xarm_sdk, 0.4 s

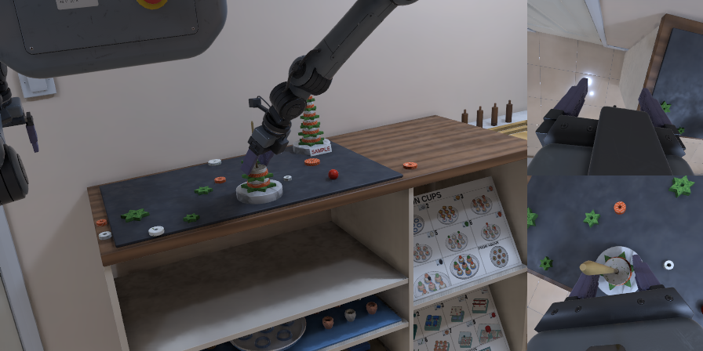R 373 -330 94, 50 29 -82, 50 -86 0, 60. L 512 227 210, 29 0 -96, 0 -100 0, 94. Base. Camera -824 73 513, 89 -31 -34, -36 -93 -10
right.set_servo_cartesian([372.8, -330.1, 93.8, -180.0, -35.1, 30.2])
right.set_gripper_position(545)
left.set_servo_cartesian([511.5, 227.2, 210.1, 179.9, -17.1, 0.1])
left.set_gripper_position(850)
base.move(0.0, 0.0, 0.0)

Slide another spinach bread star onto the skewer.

right.set_servo_cartesian([354.4, -338.2, 118.2, -180.1, -35.1, 30.2])
left.set_servo_cartesian([511.5, 227.1, 210.1, 179.9, -17.1, 0.1])
base.move(-0.1, -0.2, 0.0)
